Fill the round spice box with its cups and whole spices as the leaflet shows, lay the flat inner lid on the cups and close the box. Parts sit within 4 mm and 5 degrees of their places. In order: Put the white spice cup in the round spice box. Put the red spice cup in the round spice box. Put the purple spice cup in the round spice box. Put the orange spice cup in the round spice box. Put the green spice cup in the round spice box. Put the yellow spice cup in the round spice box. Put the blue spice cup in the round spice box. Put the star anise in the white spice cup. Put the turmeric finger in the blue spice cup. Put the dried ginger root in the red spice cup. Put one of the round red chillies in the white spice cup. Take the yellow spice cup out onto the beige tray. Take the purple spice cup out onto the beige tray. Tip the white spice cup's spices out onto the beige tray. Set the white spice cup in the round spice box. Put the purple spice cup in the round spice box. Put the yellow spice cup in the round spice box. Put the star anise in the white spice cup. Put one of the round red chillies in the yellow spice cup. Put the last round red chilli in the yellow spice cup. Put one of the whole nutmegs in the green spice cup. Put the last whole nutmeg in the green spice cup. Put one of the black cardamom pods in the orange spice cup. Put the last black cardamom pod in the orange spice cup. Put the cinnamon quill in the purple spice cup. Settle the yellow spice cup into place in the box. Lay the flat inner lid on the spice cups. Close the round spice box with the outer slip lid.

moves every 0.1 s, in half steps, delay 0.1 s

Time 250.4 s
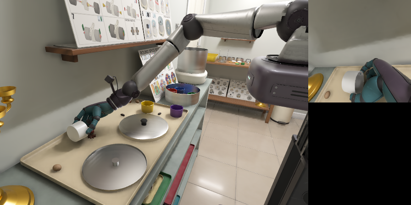C524 R438585385472556422410514542037t515511625i515583625m506545563r490543556l478542551e539496440

R497474479544492480500
R495468480544492480500
R495464485544494480500
R513464509541490483500
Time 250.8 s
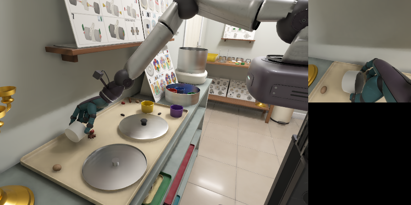C524 R438583382483575436410514541037t515511625i515583625m506545563r490543556l478542551e528476425

R539468537540482486500
R568476570537476489500
R586480590533470491500
R594482598532468494500
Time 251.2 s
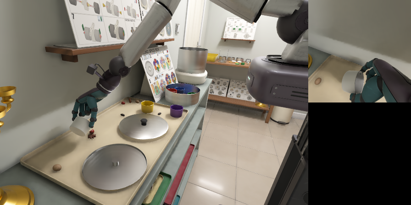C524 R442578387494589454408513537037t515511625i515583625m506545563r490543556l478542551e526462416

R597482600532468494500t500515498
R599480600531468496500
R601482599531468496500
R600482601532468498500
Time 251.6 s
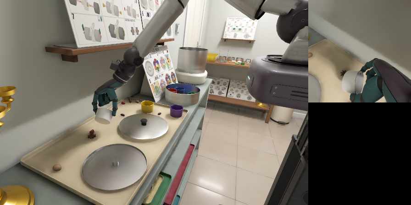C524 R458576404504596471403511522037t515512625i515583625m506545563r490543556l478542551e537455428

R600482601533468500500
R600482601531470501500
R599480600529470502500
R602482601530470504500e549450501
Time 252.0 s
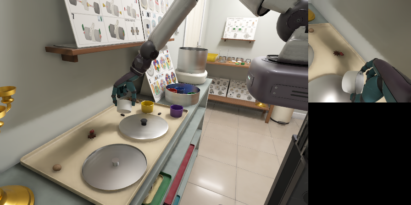C524 R474573421508599490401509507037t515511624i515583625m506545563r490543556l478542551e549448433

R602482601530470504500e528444476
R601482599531472505500
R601482599529472506500
R603484602530472508500
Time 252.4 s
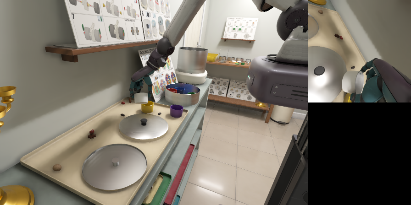C524 R490570439506599509401507491037t515511624i515583625m506545563r490543556l478542551e556439432

R605486603528472509500
R605488603529472511500
R604492601529472511500
R604494601527472512500
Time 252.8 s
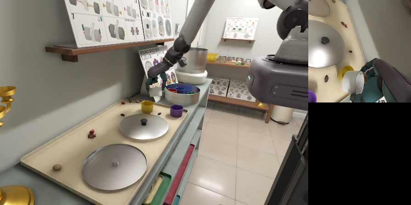C524 R507568456498597526403505476037t515511624i515583625m506545563r490543556l478542551e563435433

R604498601528472513500
R605500603526474514500
R607504602527474516500e567530550
R607506602525474517500e571538553
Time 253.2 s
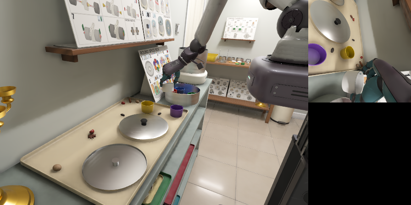C524 R523567473486591539408503462037t515511624i515583625m506545563r490543556l478542551e572436439

R606508601525474517500e574544554
R594508589521476517500
R578508572517480514500
R552506546
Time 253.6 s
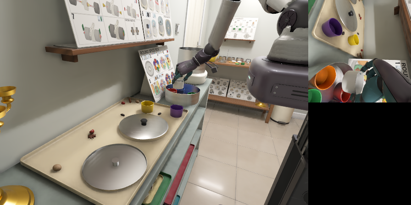C524 R540568490472583549414501449037t515512624i515583625m506545563r490543556l478542551e583443447

R528502522507494506500
hold
hold
R502498499502500499500
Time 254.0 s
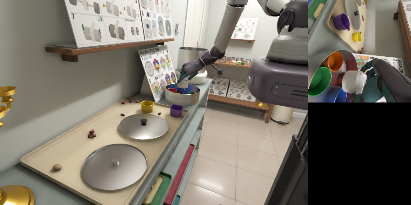C524 R546569496465579551417500444037t515511624i515583625m506545563r490543556l478542551e588447450

hold
R502506499
R504522498t502515499
R505540497
R507552497
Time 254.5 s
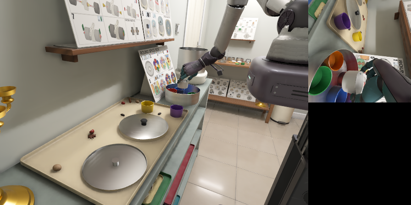C524 R546570497466579551417500444037t515511624i515583625m506545563r490543556l478542551e588447451

R505556497
R503554497
R501550497
R501544497
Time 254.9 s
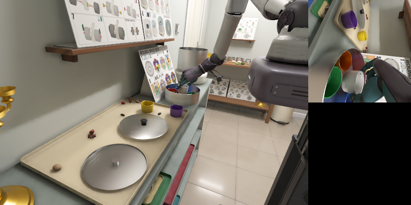C524 R547579497466579551417500444037t516511625i515583625m506545563r490543556l478542551e588455455

R501538497
R501532497
R501522497
R501512497
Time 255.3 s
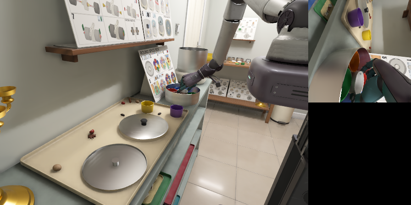C524 R547586497466579551417500444037t516511625i515583625m506545563r490543556l478542551e588461457

hold
hold
hold
Rt500513499i501487499
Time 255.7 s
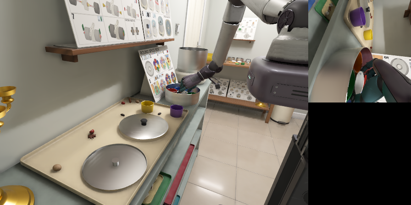C524 R547587497466579551417500444037t516511625i515583625m506545563r490543556l478542551e588462458

Rt500505500i500495500
Rt500499500i500501500
Rt500497500i500503500
Rt500496500i500505500
Rt500492500i500508500m500499504r500498504l500499503
Ri500506500m500498507
Rt500496500i501503500m500499509r500498507l501498506
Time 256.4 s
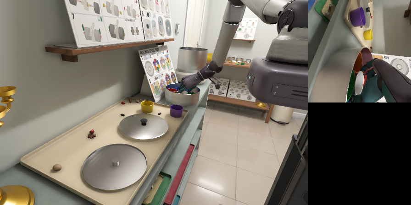C524 R547587497466579551417500444045t515506625i515589626m506544563r490543556l478542551e588462458

Rr500500504l500499503
R498482492497502499500i500499500m500501504r500500504l500500503
R498462486494506496500m500500503r500500502l500500502e497460484
R494448472485514492500m500500502r500500502e487438473
